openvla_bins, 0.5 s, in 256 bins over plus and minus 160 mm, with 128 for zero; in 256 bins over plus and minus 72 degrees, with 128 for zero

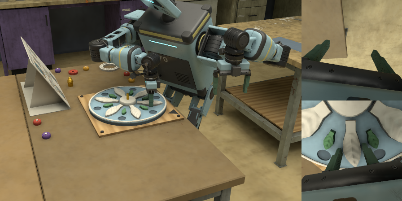R -1 5 1720, -1 89 46, -10 -46 88, 52. L 309 -40 1382, -1 89 46, 99 -5 11, 110. Base. Camera 835, 1 -89 -46

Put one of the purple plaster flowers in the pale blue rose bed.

114 87 120 128 132 130 121 128 128 128 128 128 128 255 128 128 128
